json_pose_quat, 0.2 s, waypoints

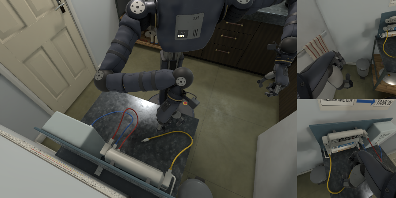R 529 -134 254, 26 33 -91, 27 -93 -25, 20, tips 17 22 106, 17 71 108, 6 44 74, -10 40 66, -22 40 59. L 381 330 228, 8 -41 -91, -100 0 -9, 20, tips 17 -23 106, 17 -71 108, 6 -44 74, -10 -40 66, -22 -39 59. Base. Camera 776 -238 855, -56 3 -83, 11 99 -4
{"right": {"position": [0.529, -0.134, 0.254], "rotation": [0.149, -0.970, -0.118, -0.152], "gripper": 0.020, "thumb": [0.017, 0.022, 0.106], "index": [0.017, 0.071, 0.108], "middle": [0.006, 0.044, 0.074], "ring": [-0.010, 0.040, 0.066], "little": [-0.022, 0.040, 0.059]}, "left": {"position": [0.381, 0.330, 0.228], "rotation": [0.118, 0.683, -0.698, 0.178], "gripper": 0.020, "thumb": [0.017, -0.023, 0.106], "index": [0.017, -0.071, 0.108], "middle": [0.006, -0.044, 0.074], "ring": [-0.010, -0.040, 0.066], "little": [-0.022, -0.039, 0.059]}, "base": [0.000, 0.000, 0.000]}

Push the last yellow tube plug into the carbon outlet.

{"right": {"position": [0.529, -0.136, 0.254], "rotation": [0.150, -0.970, -0.118, -0.153], "thumb": [0.017, 0.022, 0.107], "index": [0.017, 0.072, 0.108], "ring": [-0.010, 0.040, 0.065], "little": [-0.021, 0.040, 0.058]}, "left": {"position": [0.381, 0.327, 0.228], "rotation": [0.118, 0.683, -0.698, 0.177], "middle": [0.006, -0.043, 0.074], "little": [-0.021, -0.039, 0.059]}, "base": [0.000, 0.000, -0.081]}
